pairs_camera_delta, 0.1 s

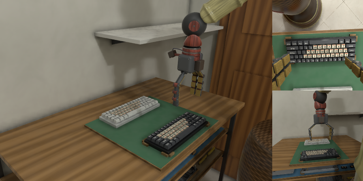R 189 37 886, -2 93 37, -67 26 -70, 132. Camera 512, 2 -93 -37

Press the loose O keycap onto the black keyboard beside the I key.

done
